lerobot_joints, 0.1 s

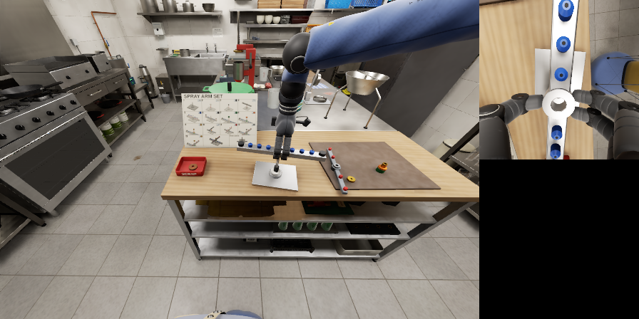R joints 126 28 -117 114 -69 24 -3, 683 -96 998, 0 0 -100, -100 7 0, 43, tips 0 -36 161, 15 30 160, -15 29 159. Torso joints 585. Base. Camera 140 6 1410, 75 9 -65, 12 -99 0
{"j1.pos": 125.5, "j2.pos": 28.2, "j3.pos": -117.1, "j4.pos": 114.3, "j5.pos": -69.1, "j6.pos": 24.4, "j7.pos": -2.7, "grip.pos": 28, "thumb_x.pos": 0.0, "thumb_y.pos": -35.6, "thumb_z.pos": 161.2, "index_x.pos": 15.2, "index_y.pos": 29.6, "index_z.pos": 159.8, "middle_x.pos": -15.2, "middle_y.pos": 29.3, "middle_z.pos": 159.2, "t1.pos": 585.5, "forward.pos": 0.0, "left.pos": 0.0, "turn_left.pos": 0.0}

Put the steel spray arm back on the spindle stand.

{"j1.pos": 123.9, "j2.pos": 28.1, "j3.pos": -118.2, "j4.pos": 114.9, "j5.pos": -67.7, "j6.pos": 22.1, "j7.pos": -2.0, "grip.pos": 18, "thumb_x.pos": 0.0, "thumb_y.pos": -23.3, "thumb_z.pos": 156.8, "index_x.pos": 15.2, "index_y.pos": 19.6, "index_z.pos": 156.5, "middle_x.pos": -15.2, "middle_y.pos": 20.8, "middle_z.pos": 156.0, "t1.pos": 584.6, "forward.pos": 0.0, "left.pos": 0.2, "turn_left.pos": 0.0}
